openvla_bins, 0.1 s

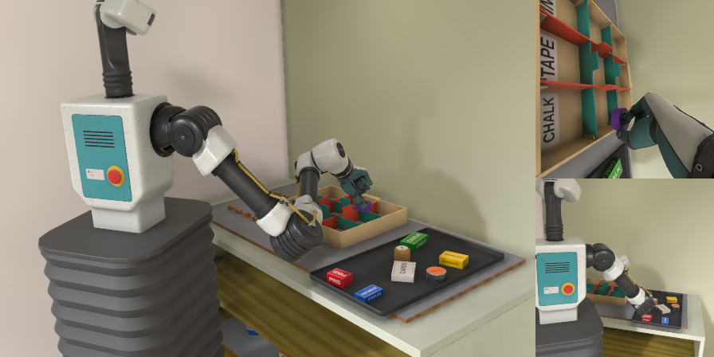R 277 74 1694, 53 83 16, 19 -30 93, 0, tips 15 38 124, 16 55 125, 7 44 66, -10 42 58, -21 41 53. Base. Camera 689, -6 -96 -29

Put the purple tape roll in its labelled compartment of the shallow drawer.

111 127 136 126 118 126 0 128 128 128 128 128 128 128 128 128 128 128 128 128 128 128 128 128 128
